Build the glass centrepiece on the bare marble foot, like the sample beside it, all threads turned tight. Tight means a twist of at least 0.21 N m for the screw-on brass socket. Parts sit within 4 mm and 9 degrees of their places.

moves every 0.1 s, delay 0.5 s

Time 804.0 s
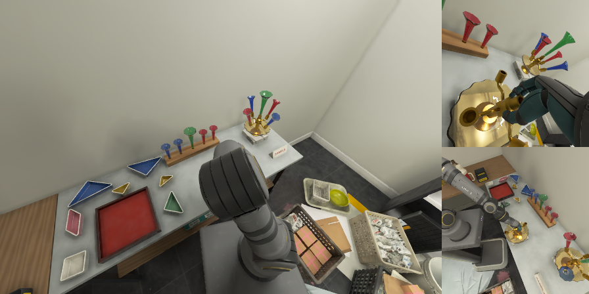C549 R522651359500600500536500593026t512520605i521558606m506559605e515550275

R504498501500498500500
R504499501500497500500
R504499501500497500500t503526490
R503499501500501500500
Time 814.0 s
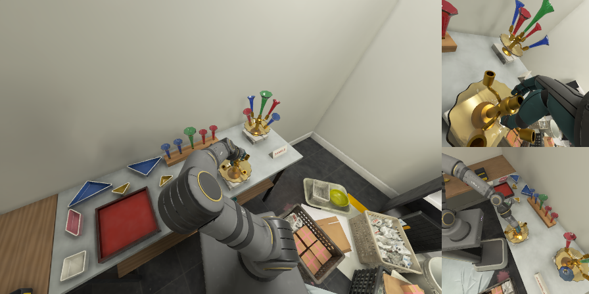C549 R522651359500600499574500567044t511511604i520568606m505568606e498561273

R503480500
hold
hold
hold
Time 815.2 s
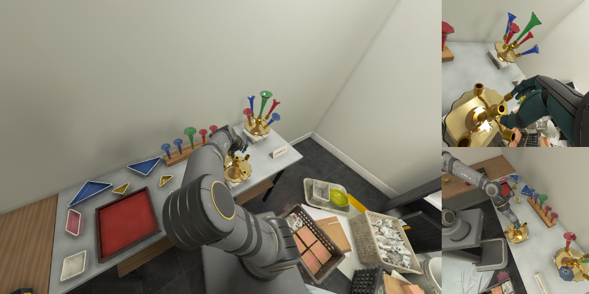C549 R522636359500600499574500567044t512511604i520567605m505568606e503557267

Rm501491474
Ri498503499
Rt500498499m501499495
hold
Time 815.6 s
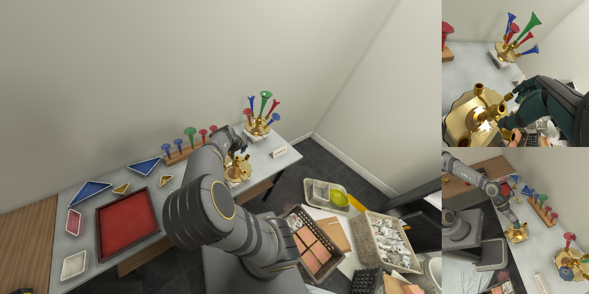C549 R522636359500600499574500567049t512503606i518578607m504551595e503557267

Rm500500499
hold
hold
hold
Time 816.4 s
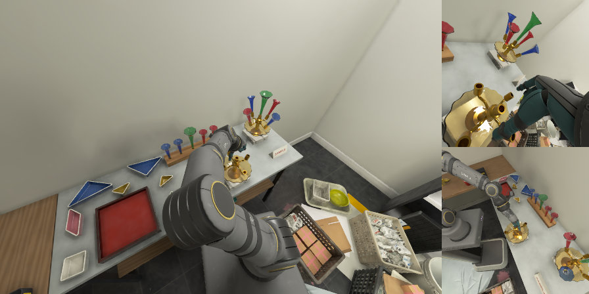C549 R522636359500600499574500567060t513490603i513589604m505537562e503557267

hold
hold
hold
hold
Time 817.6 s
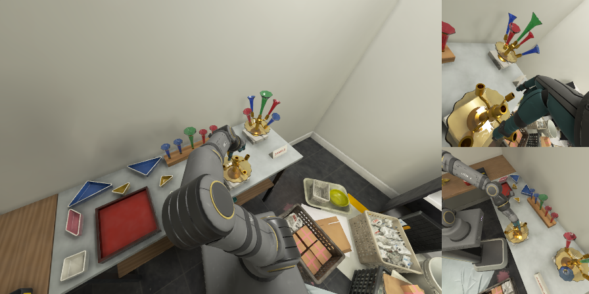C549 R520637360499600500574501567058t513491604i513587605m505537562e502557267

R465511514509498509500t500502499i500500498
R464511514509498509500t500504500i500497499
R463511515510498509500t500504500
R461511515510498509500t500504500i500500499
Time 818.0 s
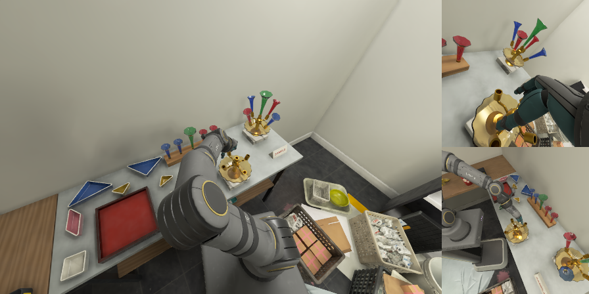C549 R512640363493600507573500568043t513502606i513578607m505537561e500559268

R461512515510497510500t500504500i500497499
R461512515510497510500i500498500
R462512515510497510500t500506500i500496500
R463512515509497510500t500503500i500495500
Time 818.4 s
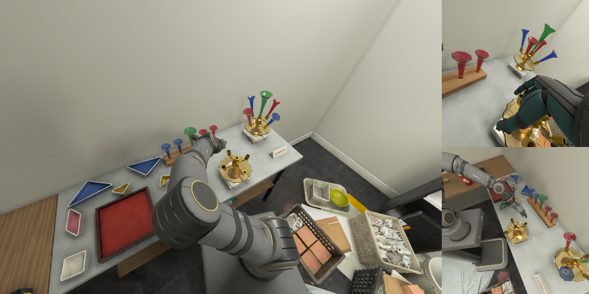C549 R497644369482597518572500570041t513502605i513575606m505537562e497562269

R464513515509497510500t500505500i500494500
R464513516509497511500
R464515517510497511500t500503500i500495500
R462518519510497511500t500503500i500495500
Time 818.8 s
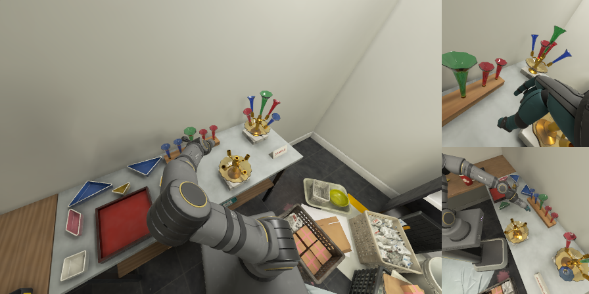C549 R482649375471592528569500572036t513506605i513573606m505537562e492567270

R462521521511497511500t500503500
R468521519509497511500t500504500
R479517515507498509500i500495499
R492510509t500512498i501487497m500500498
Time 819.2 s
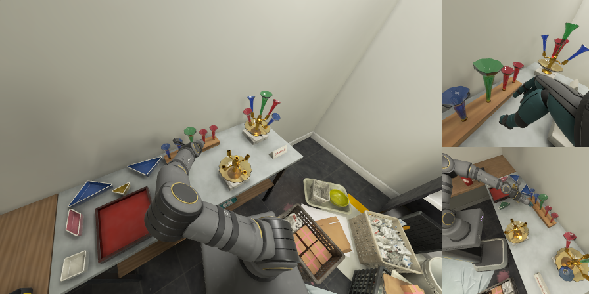C549 R467653381460584536567500574028t513511605i513567606m505537562e488574273

R500503505t500502500i500498500m500500499
R504499502501500501500i500504501m500500501
Rm500500501
hold
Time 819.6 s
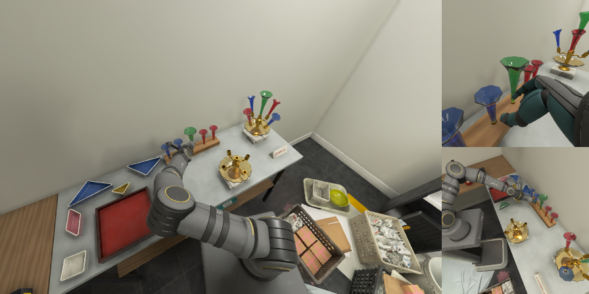C549 R453661387448574543564500577022t513514605i513562606m505537562e483585277

hold
Rt500499500
hold
R505496502
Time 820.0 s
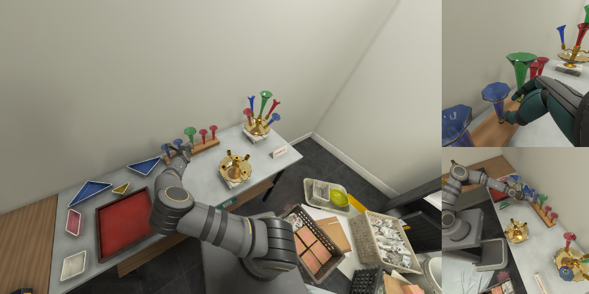C549 R450663389446572544564500577017t513518604i513559605m505537562e481590279

hold
hold
hold
hold
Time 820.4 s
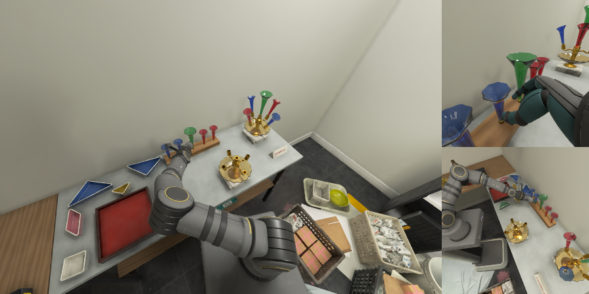C549 R450663389446572544564500577019t513517605i513562606m505537562e481590279

hold
hold
hold
hold
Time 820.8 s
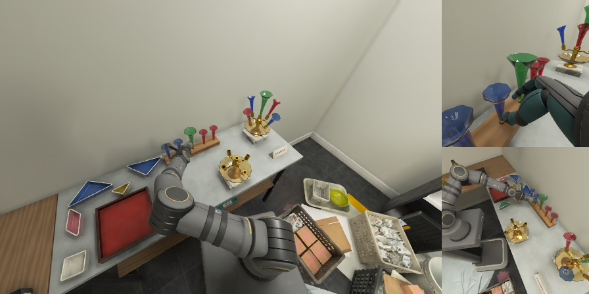C549 R450663389446572544564500577020t513517605i513562606m505537562e481590279

R506498501
hold
hold
R501504505501500501500
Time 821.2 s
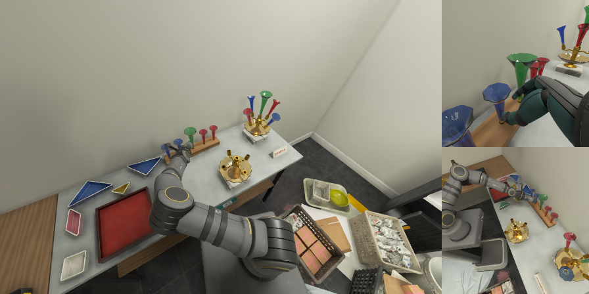C549 R450663389446572544564500577020t513517605i513562606m505537562e481590279

R496511509t500503500i500497500
R493515511501500501500t500506500i500494500
R494514511
R498507507t500505500i500494500
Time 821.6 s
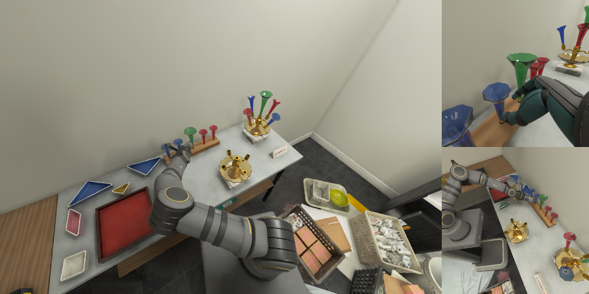C549 R450663389446572544564500577020t513517605i513562606m505537562e481590279

Rt500505500i500494500
Ri500494500
Rt499504500i500494500
Rt500502499i500497499
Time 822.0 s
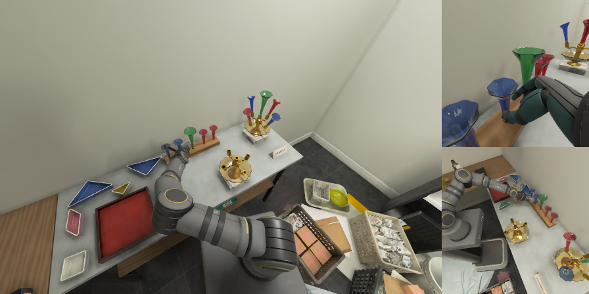C549 R447667391446571545564500577014t513520605i513558606m505537562e480595280

Rt501506498i501494497m500500499
R506496502t501510497i502490496m500500497
hold
Rm500500497
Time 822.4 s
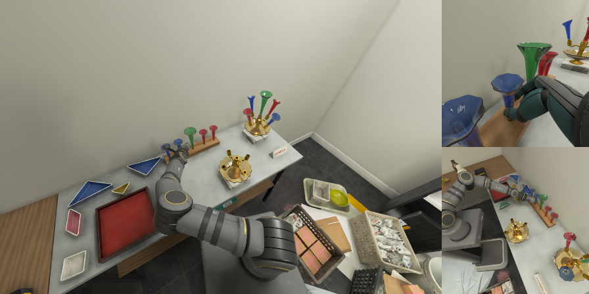C549 R445669392446571545563500577007t513524605i513552606m505537562e480599281

Rm500500497
hold
R506494502
R506485502m500500497
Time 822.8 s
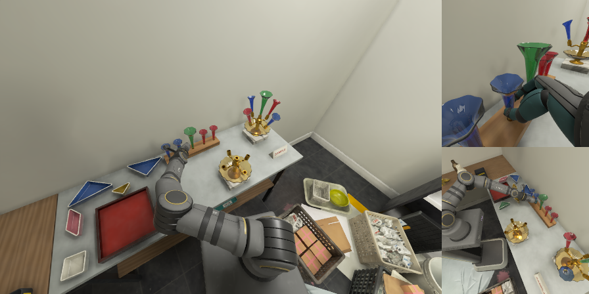C549 R445669392446571545563500577006t513525604i514551605m505537561e480599281

R506475501
R507470499500499502500
R509471495m500500498
R515478486501496503500
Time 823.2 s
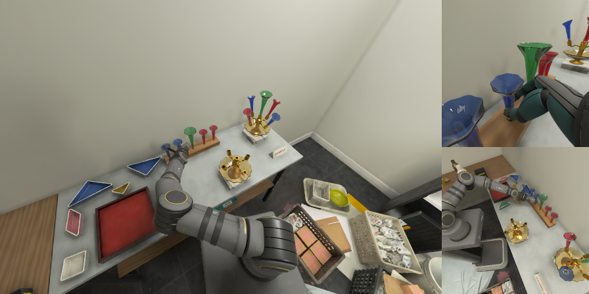C549 R445669392446571545563500577006t513525604i514550605m505537558e480599281

R523485476501493503500
R536490468501489504500
R545490465502486505500e531453516
R552486467502482506500e540455523
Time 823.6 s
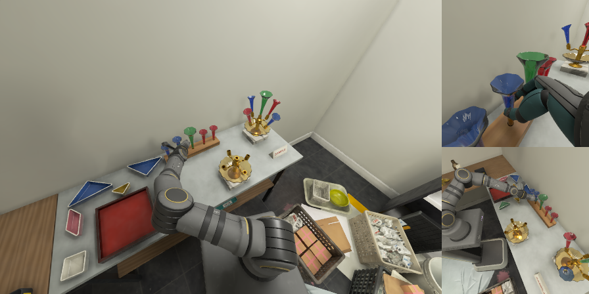C549 R445663392445571544563500578006t513525604i514550605m505537555e480595280

R555482470503480507500
R556478475503479507500
R557475478504479508500
R558473481504479507500
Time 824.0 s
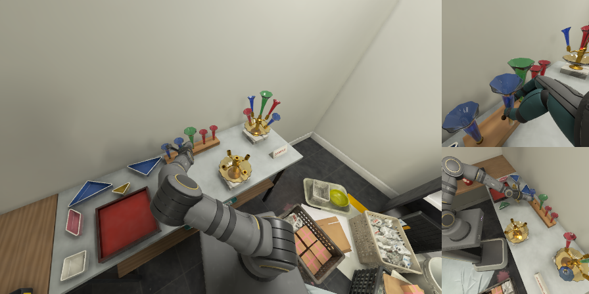C549 R452657383438568539555501584006t513525604i514550605m505537553e487578280

R559473483504480507500t502510497i500492497m500501499
R559473484505480506500
R559474484506481506500e520496506
R559474483507482506500
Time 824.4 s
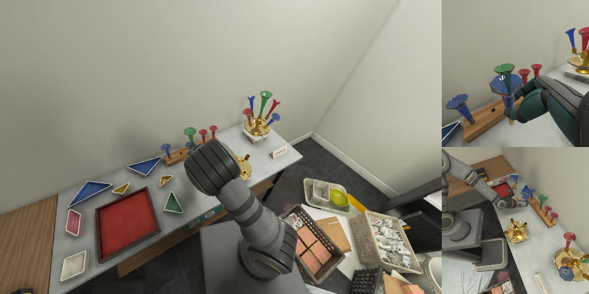C549 R468651372425561526534502594006t513525604i514550605m505537553e506560288

R559475482507483505500
R559477480507484504500
R559479478508485503500
R559482475510486501500
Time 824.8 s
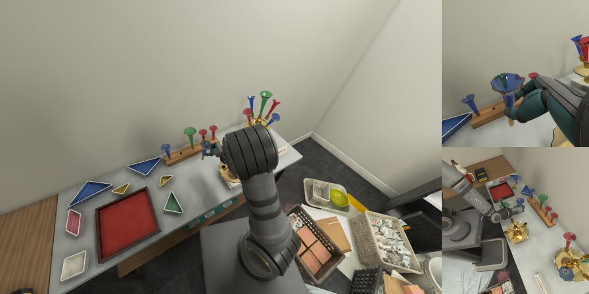C549 R487640365416553510510498599006t513526604i513551605m506538553e523552292

R558485473511488500500
R557491469512490498500
R554496467513492496500
R547503468513495493500
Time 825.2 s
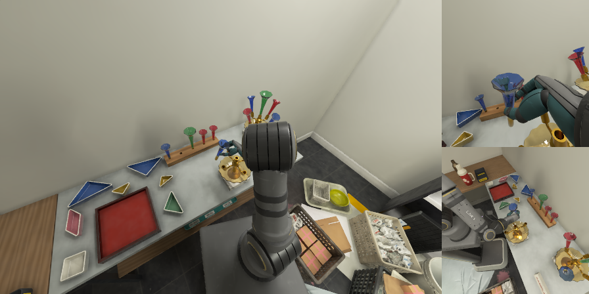C549 R505631357412547497491489599006t514526604i513551605m506538553e532551293

R538509472512498491500
R526515481510500490500
R517516488509501490500e493495490
R510513495e490494489
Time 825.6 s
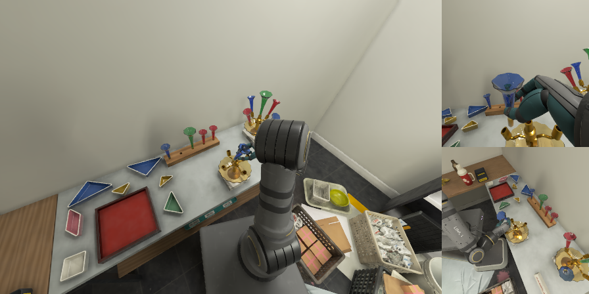C549 R524625347413548491477476594006t514526604i513551605m506538553e538551296

hold
hold
hold
hold
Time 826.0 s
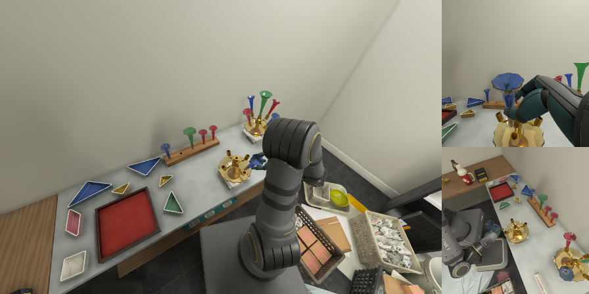C549 R535627337418557497472465590006t514526604i513551605m506538553e543552298

hold
Rt500509498
hold
hold
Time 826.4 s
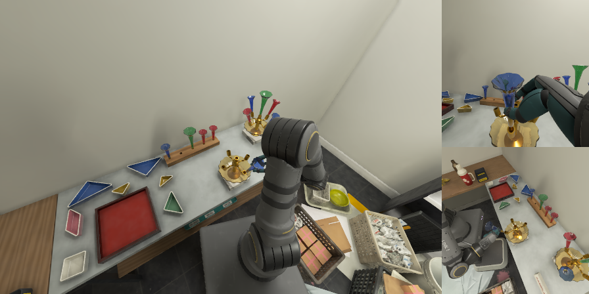C549 R536629336420560500472463589006t514526604i513551605m506538553e543553299

R502509503502500500500
R500515504503500501500
R499518505503500501500
R500516505
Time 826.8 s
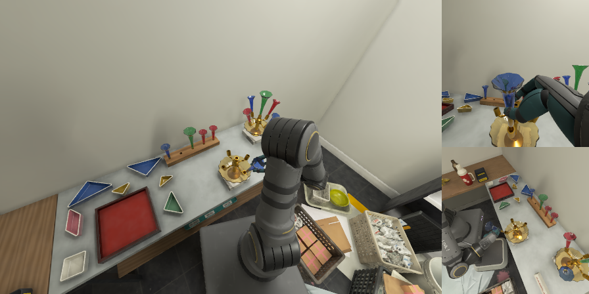C549 R536629336420560500472463589006t513526604i513551605m506538553e543553299

R501514504
R501512503
R501509502
hold
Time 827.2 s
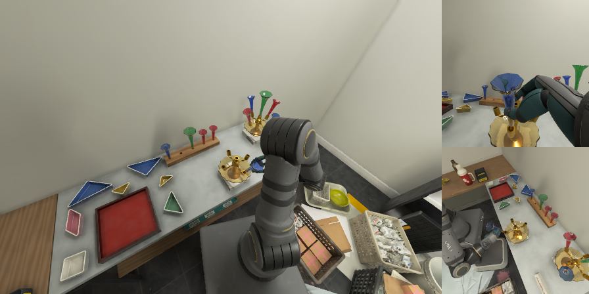C549 R536631337420560501472461588006t513526604i513551605m506538553e544554301

hold
hold
R502509503
R500514505t500507498i501493498
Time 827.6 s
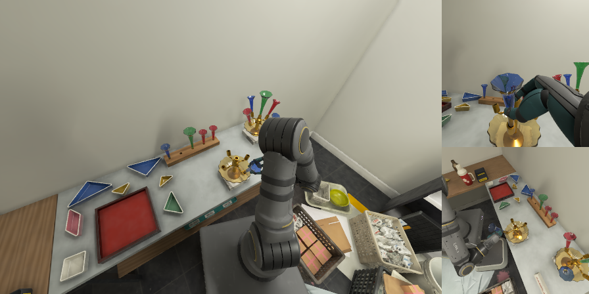C549 R535635338420560501472461588006t513526604i513551605m506538553e544558306

R500515505t500502499i500498499
R501510504t500499500i500501500
Rt500499500i500501500
Rt500498500i500502500
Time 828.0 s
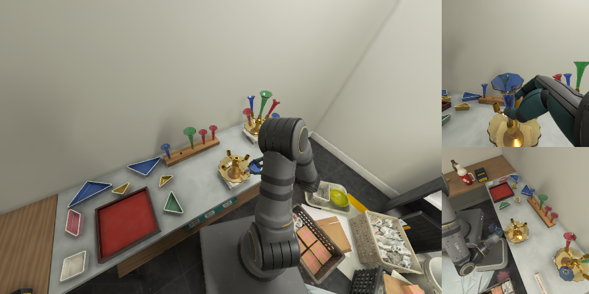C549 R535636338420560501472461588006t513526604i513551605m506538553e544558306

Rt500498500i500502500
Rt500497500i500503500
hold
R503503501
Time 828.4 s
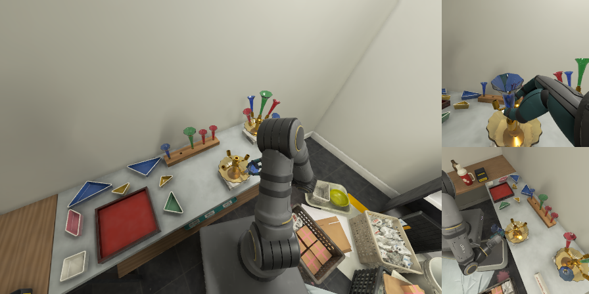C549 R534639340420560501472461588008t513524604i513552605m506538553e544561309

hold
hold
R510497500t500497500i500504500m500499503
R517492500t500498500i500503500m500499505
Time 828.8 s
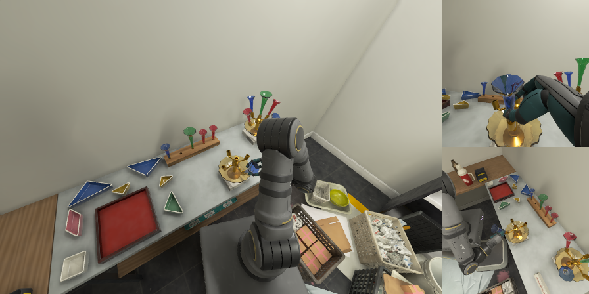C549 R534639340420560501472461588012t513522604i513555605m506538553e544561310

R522489503499502500500t500496500i500505500
R521490508498504500500m500500505e488487485
R515495520495507500500t500498500i500503500m500500505
R508501532493509500500
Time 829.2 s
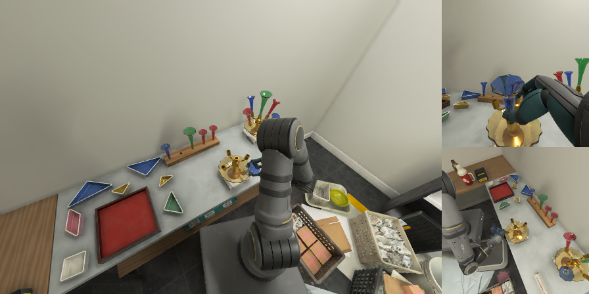C549 R534640340420560501472461588013t513521604i513556605m506538553e544561310

R497508546492512500500m500500503
R488513555491514500500
R480516560491515499500
R475518560491515499500e465500497
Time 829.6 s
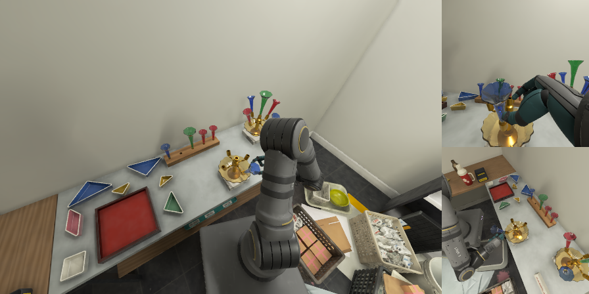C549 R540635341420560503475462589019t513517604i513561605m506537559e545560308

R472518559492515499500e464503498
R470519558492515499500e464505499
R468518557493515499500e465507499
R466519555493516498500e465509501
